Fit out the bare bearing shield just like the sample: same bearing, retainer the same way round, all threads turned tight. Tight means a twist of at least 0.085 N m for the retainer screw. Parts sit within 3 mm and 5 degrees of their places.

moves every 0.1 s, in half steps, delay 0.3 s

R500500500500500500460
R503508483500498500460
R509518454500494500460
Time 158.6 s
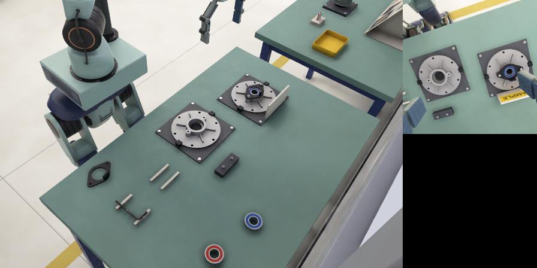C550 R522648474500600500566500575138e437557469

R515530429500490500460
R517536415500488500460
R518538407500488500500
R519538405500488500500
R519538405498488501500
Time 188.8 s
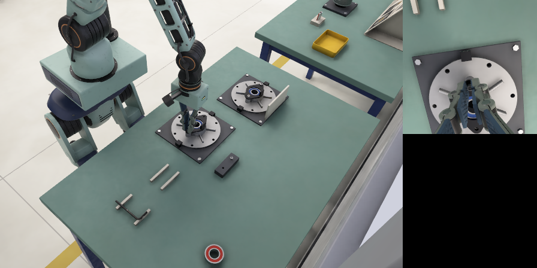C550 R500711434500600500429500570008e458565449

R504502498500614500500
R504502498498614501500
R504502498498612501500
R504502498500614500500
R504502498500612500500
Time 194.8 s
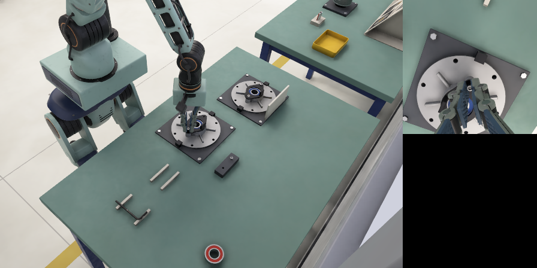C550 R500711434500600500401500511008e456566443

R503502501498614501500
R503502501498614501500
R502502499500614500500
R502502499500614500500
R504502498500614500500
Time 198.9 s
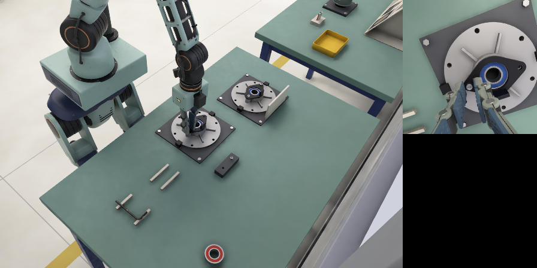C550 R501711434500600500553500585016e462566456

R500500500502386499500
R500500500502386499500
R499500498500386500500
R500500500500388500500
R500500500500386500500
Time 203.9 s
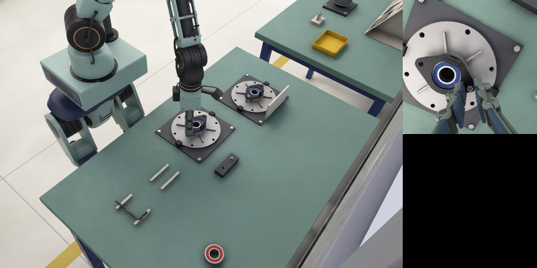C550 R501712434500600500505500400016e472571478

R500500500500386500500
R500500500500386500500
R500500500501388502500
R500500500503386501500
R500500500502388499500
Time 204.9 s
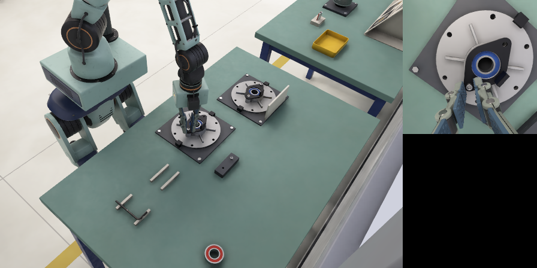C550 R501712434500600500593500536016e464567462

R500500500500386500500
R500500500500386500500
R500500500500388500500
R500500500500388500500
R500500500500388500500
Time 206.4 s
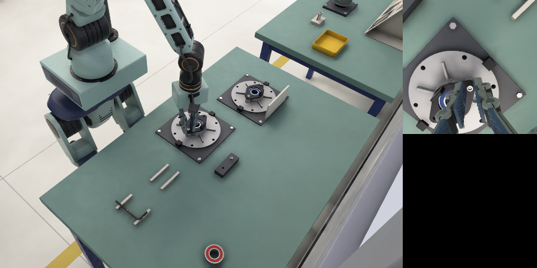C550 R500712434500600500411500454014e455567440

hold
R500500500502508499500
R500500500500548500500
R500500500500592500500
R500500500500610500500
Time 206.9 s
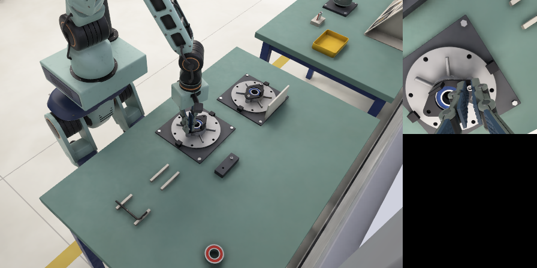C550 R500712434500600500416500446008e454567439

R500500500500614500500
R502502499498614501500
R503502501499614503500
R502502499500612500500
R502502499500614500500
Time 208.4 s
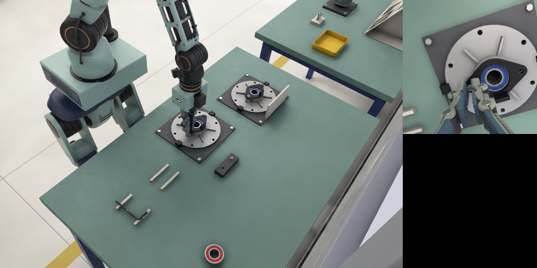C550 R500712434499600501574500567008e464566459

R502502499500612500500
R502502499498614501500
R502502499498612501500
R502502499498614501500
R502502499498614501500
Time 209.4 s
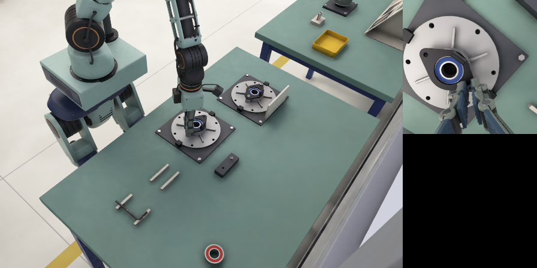C550 R501712434500600501514501401008e472571477

hold
R502502499500498500510
R502502499500498500508
hold
hold
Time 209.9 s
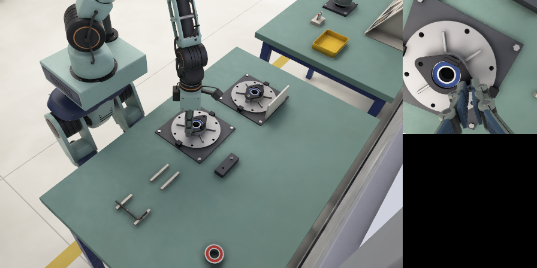C550 R501712434500600500503500400008e472572478

R498500501500492500500
R498500501500450500500
R498500501500408500500
R499498498502390499500
R500498500502386499500
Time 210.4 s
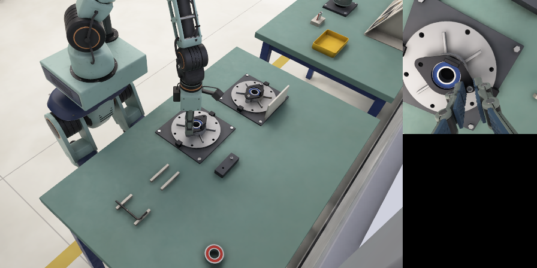C550 R501712434500600500506500400016e472572478

R500500500500388500500
R500500500500386500500
R500500500502386499500
R500500500502384499500
R498500501500386500500
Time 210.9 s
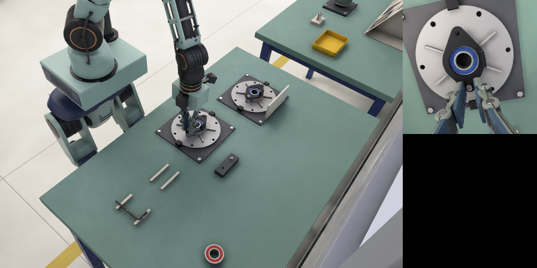C550 R501712434500600500587500451016e468568469

R500500500500388500500
R502500499500388500500
R500500500502386499500e492498477
R498500501502388499500
R500500500500388500500
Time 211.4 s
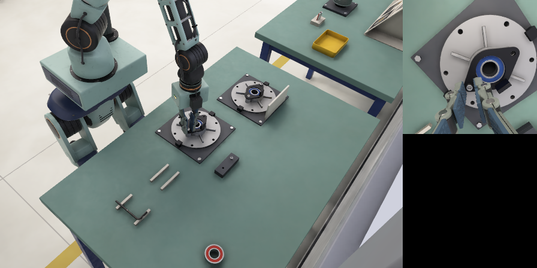C550 R501712434500600500584500555016e464566460

R499500498500386500500
R500500500500384500500
R500500500500388500500
R500500500500386500500
R500500500500386500500
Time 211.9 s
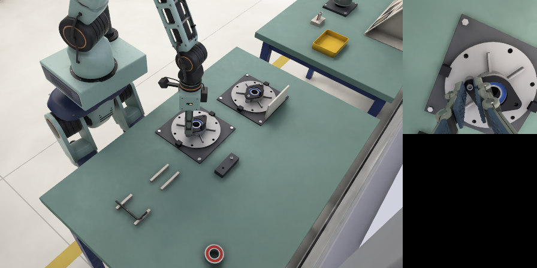C550 R501712434500600500479500598016e460566451

R500500500500388500500
R500500500500386500500
R500500500502386499500
R498500501502388499500
R500500500500394500484
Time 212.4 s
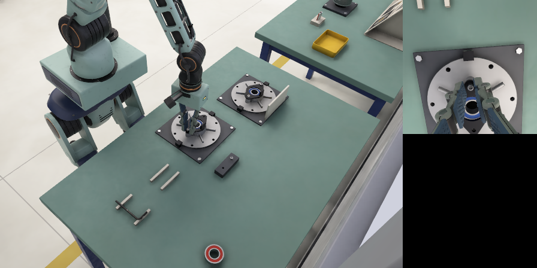C550 R501712434500600499404500526016e457566444

R500500500500436500500
R502500499500478500500
hold
hold
hold
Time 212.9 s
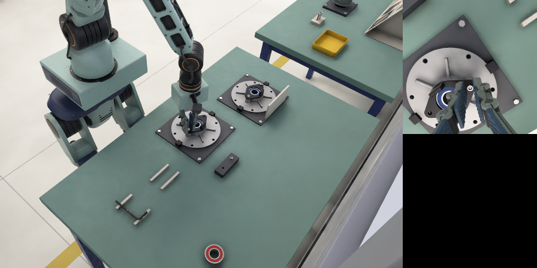C550 R500712434500600500415500447009e454567438

R500500500500508500500
R500500500500546500500
R500502500500586500500
R500502500500604500500
R500502500498608501500e516496534
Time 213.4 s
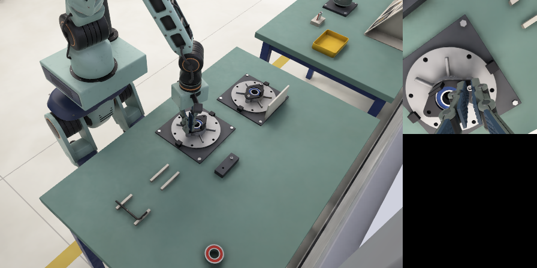C550 R500712434500600500414500448008e454567438

R502502499498610501500
R502502499500608500500
R502502499500608500500
R503502501500610500500
R503502501498608501500
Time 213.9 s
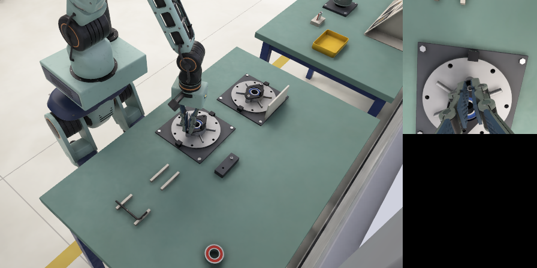C550 R500712434500600500408500539008e457566445

R502502499498608501500
R502502499500610500500
R504500498500608500500
R504500498500608500500
R504500498498608501500
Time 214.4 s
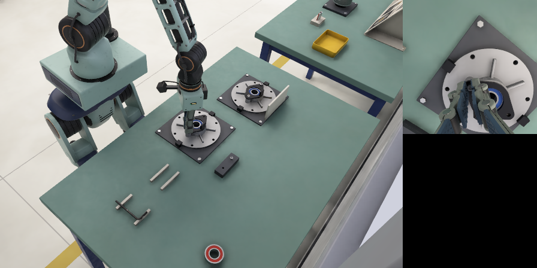C550 R500712434500600500497500600008e461566453

R504500498497608499500e516504534
R504500498497608499500
R504502498499608498500
R504502498500608500500
R502502499498610501500
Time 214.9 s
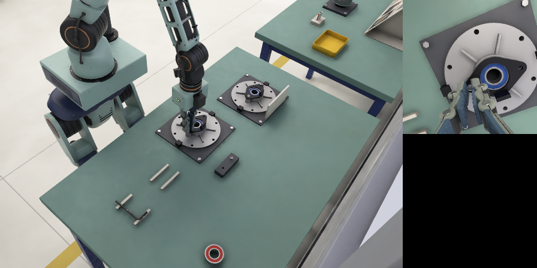C550 R500712434499600500579500562008e464566460

R502502499498610501500
R501502497498608501500
R501502497498608501500
R502502499498606501500
R502502499498610501500
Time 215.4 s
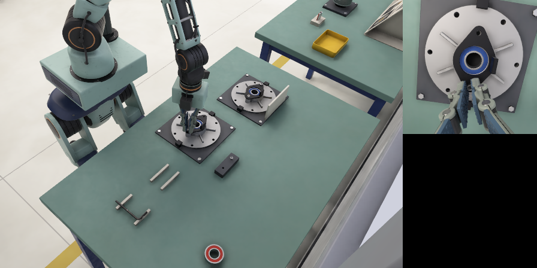C550 R501712434500600501593500464008e467568467

R502502499498608501500e521518545
R502502499498610501500
R502502499498608501500
R502502499498602501500
R500502500498564501500
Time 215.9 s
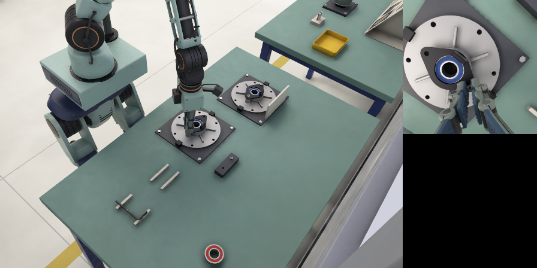C550 R501712434500600501516501401008e472571477

hold
R498502501500504500500
hold
R498502501500500500510
R498502501500498500509
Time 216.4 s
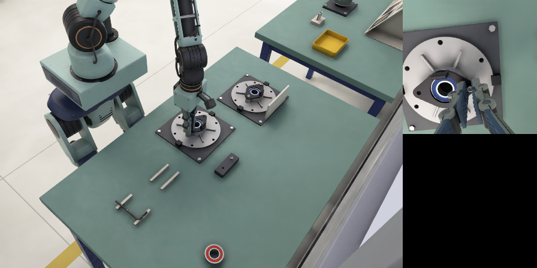C550 R501712434500600500449500414009e475575485

hold
hold
R500496500500496500507
R504478498500476500500
R508458494500452500500
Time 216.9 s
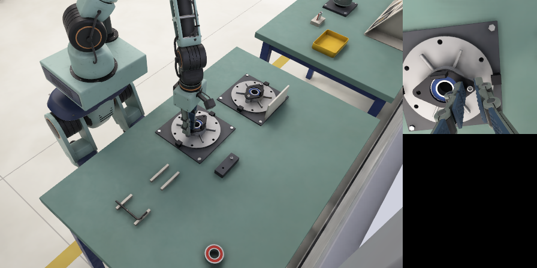C550 R501712434500600500449500414018e475575484

R520456486501424502500
R534468478501404502500
R545478468500394500500
R549486464502392499500
R555492461502394499500
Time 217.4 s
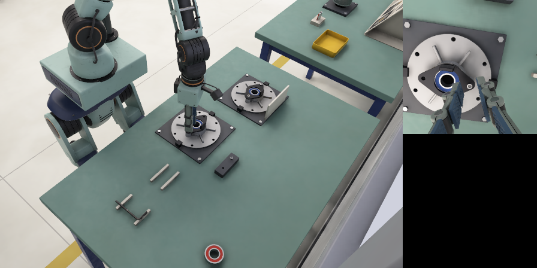C550 R504704432500600500492500400025e469570480

R559498457500392500500
R561500456499392498500e531520457
R560504459501392497500
R555508461501392497500
R549514464500392500500
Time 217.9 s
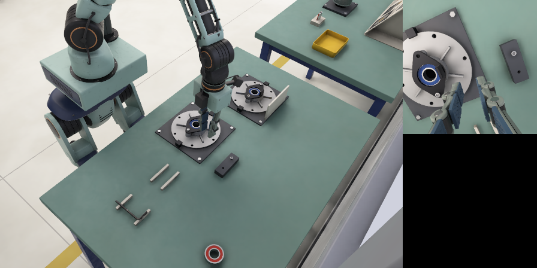C550 R517701422499600500575501434025e474572469

R541524470499394498500
R535532477501396497500
R523538483501408497500
R514538491499422498500
R505524497499456498500
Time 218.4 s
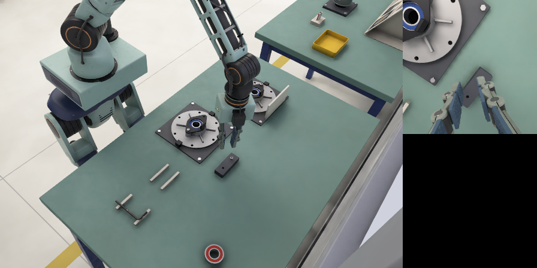C550 R532705412499600500595501531025e481578456

hold
hold
R500500500500500500500
R500500500
R500502500
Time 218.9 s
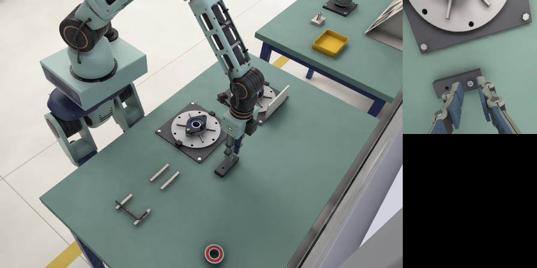C550 R535712410500600500564500577025e483582448

R502510499
R504520498
R502524499
R500520500
R500512500
hold
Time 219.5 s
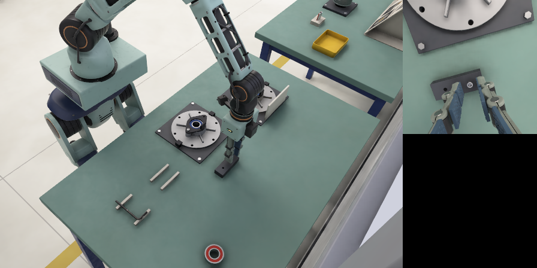C550 R536715410500600500564500577025e485585447

hold
R500500500500500500475
hold
hold
hold
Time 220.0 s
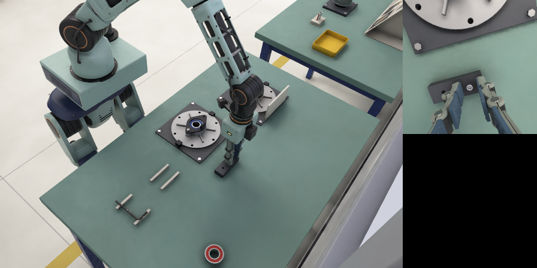C550 R536717410500600500564500577025e486585447

hold
hold
hold
hold
R501474502500490500500
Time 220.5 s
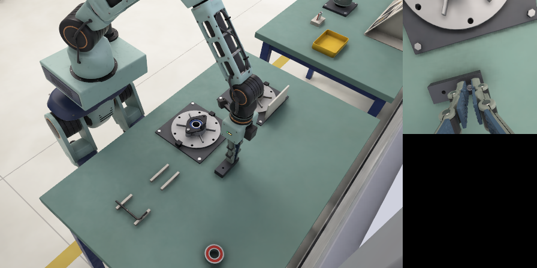C550 R536717410500600500564500577008e486585447

R499450503500476500500
R495444509500444500500
R492454515500414500500e463470497
R487462524501402502500e463472497
R482470533501398502500e461472496
R478478539500398500500e462472498
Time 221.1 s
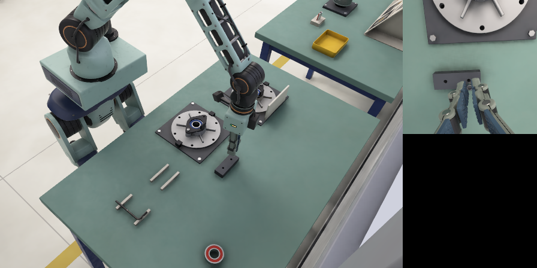C550 R535707411500600499537500593008e481580447

R476484544502400499500e464476499
R475490549503400501500
R473494555501398502500
R471496556500398500500
R470498558500398500500
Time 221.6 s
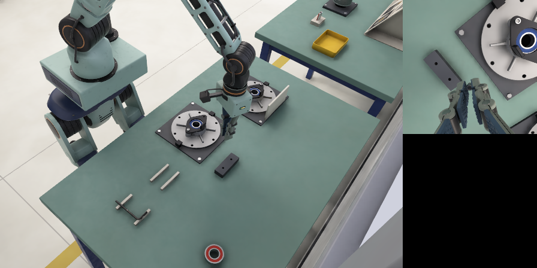C550 R529701423500600500436500577008e468571447

R470502558501400502500
R471504556501400502500
R472508553503400501500
R473510550503398501500
R476516544502398499500
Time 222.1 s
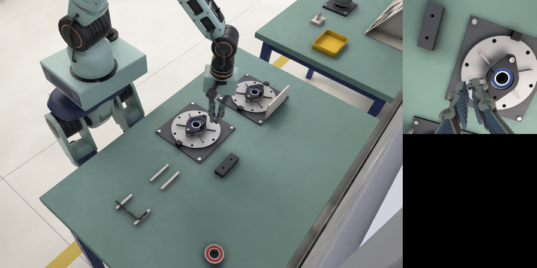C550 R521700437500600499400500500008e462567448

R482522537502402499500
R487528524501418502500
R494530511500436500500
R500518504502464499500
R500506500
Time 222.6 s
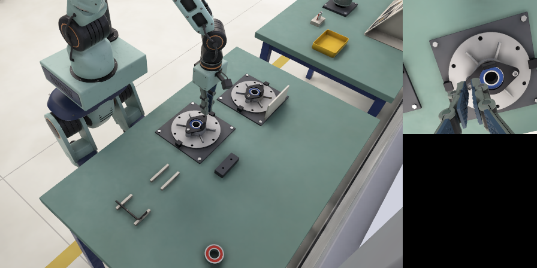C550 R515705449500600500442500418008e459567446

hold
R500500500500500500500
R498500501
R496504500
R496508500
R496510502
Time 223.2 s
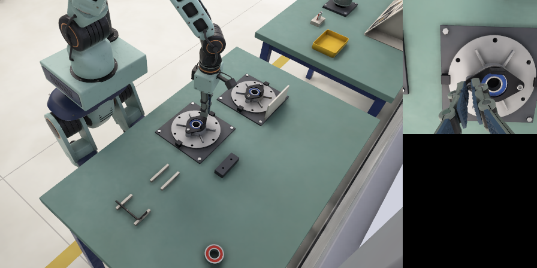C550 R514708450500600501462500407008e461569443

R498510501
R500510500
R500508500500508500500
R499504498498548501500e509496524
R501502497500590500500
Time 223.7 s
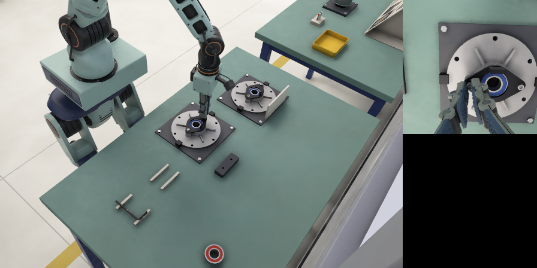C550 R513710450500600500462500407008e462569442

R501502497498610501500
R501502497498614501500
R499502498498614501500
R499502498498614501500
R499502498498614501500
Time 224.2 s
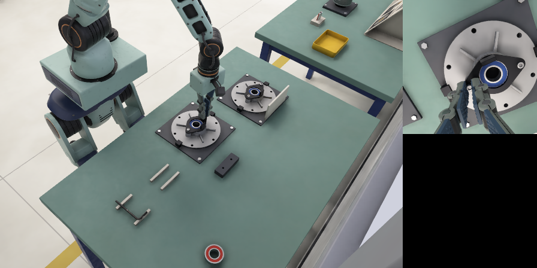C550 R514711450500600501418500442008e464569448

R499502498498614501500
R499502498498614501500
R499502498498614501500
R499502498500614500500e511502537
R499502498500614500500
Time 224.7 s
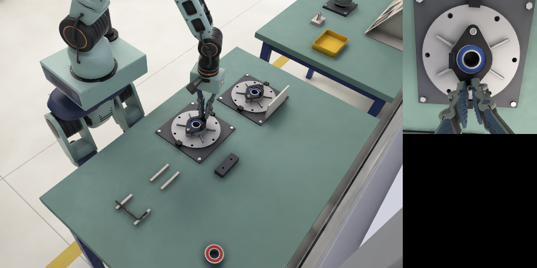C550 R514711450500600500411500545008e466568456

R499502498499614503500
R499502498499614503500
R497502499500614500500
R497502499500614500500
R497502499498614501500
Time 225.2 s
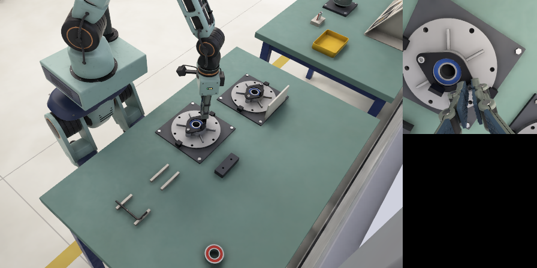C550 R514711450500600500499500600008e468568465

R497502499498612501500
R497502499498614501500
R497502499499612503500e511512543
R497502499501612502500
R497502499498614501500
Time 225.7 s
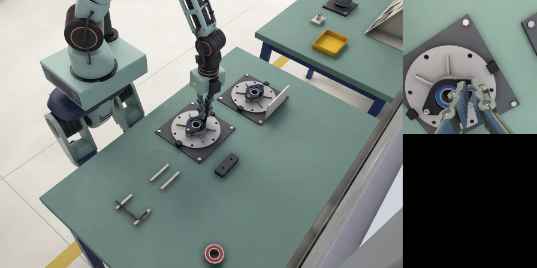C550 R514711450500600500588499547008e469569474

R499502498498612501500
R499502498498612501500
R499502498498612501500e512522550
R499502498498606501500
R499502498498566501500
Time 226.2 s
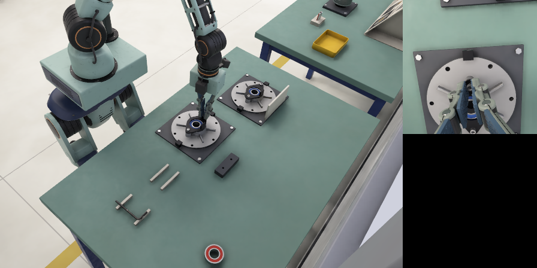C550 R514711450500600501583500444008e472572484

R499502498498522501500
hold
hold
R499502498500498500510
R499502498500498500508
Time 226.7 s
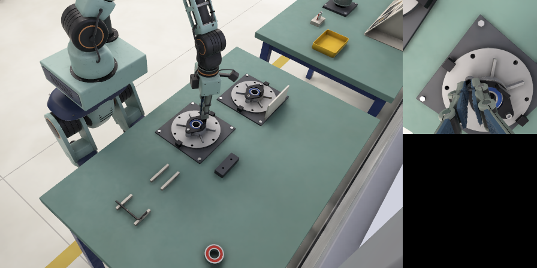C550 R514711450501600500525500403008e473576493

hold
hold
R500500500501492502500
R500496500501452502500
R501494502500408500500
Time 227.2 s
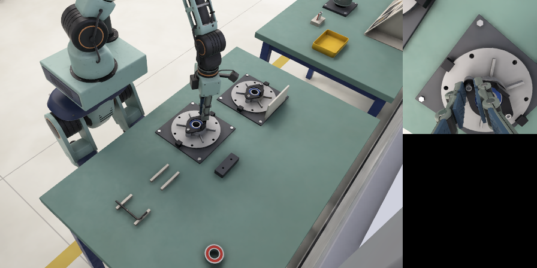C550 R514712450501600500525500403017e473576492

R501496502500388500500
R500498500500386500500
R502500499502388499500
R500500500502386499500
R500500500500386500500e492490468
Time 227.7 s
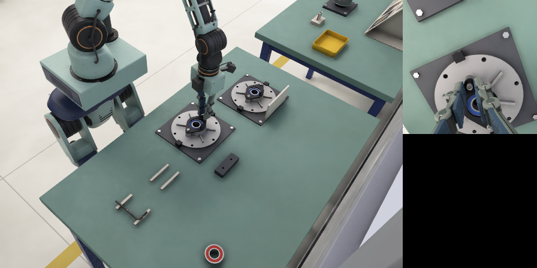C550 R513711450500600500575500434017e472573486

R500500500500386500500
R500500500502386499500
R500498500503388501500
R500500500500386500500
R500500500500386500500
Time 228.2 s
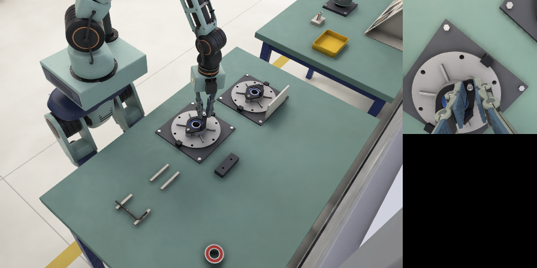C550 R514711450500600500589500545017e469569474

R500500500500388500500
R500500500500386500500e494498474
R498500501501386502500
R500500500503386501500
R502500499502386499500
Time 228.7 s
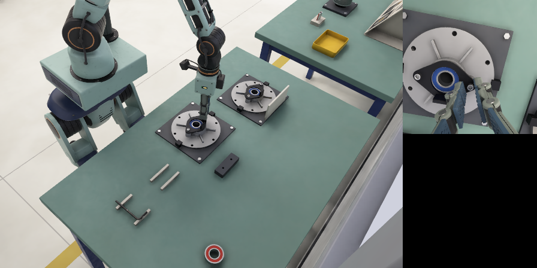C550 R514711450500600500512500599017e467568466

R500500500500388500500
R498500501500388500500
R500500500502386499500
R500502500502386499500e495502476
R500502500500386500500
